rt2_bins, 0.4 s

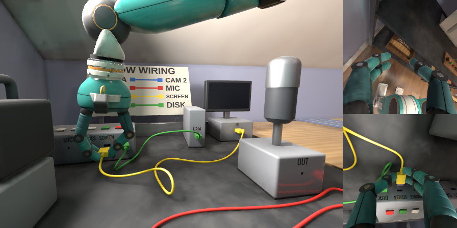R 509 -12 824, 18 7 -98, 0 100 7, 10, tips 0 -13 144, 12 12 145, -12 16 146. L 237 236 547, 68 -18 -72, 23 -87 44, 40, tips 0 29 145, 12 -28 146, -12 -28 146. Base. Camera 178 -32 938, 93 -35 -12, -35 -94 0

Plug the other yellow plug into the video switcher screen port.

0 141 126 128 128 127 134 255 128 128 128 128 128 128 128 128 128 128 128 128 128 128 128 175 128 128 128 128 128 128 128 128 128 128 128 128
